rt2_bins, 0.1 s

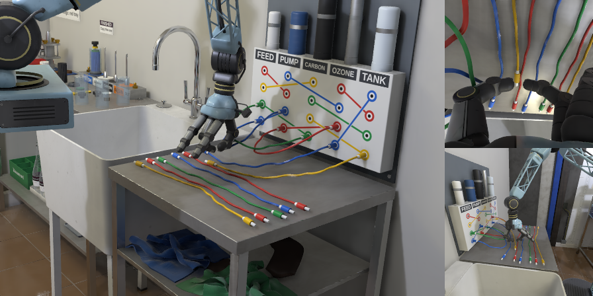R 642 180 903, -10 -1 -100, -90 -42 9, 15, tips 0 -21 157, 30 124 158, 0 18 160, -30 125 156. Base. Camera -33 -1335 1436, 40 87 -30, 91 -40 5

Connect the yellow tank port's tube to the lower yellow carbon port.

0 128 128 120 128 130 130 229 128 128 128 128 128 128 128 128 128 128 128 128 128 128 128
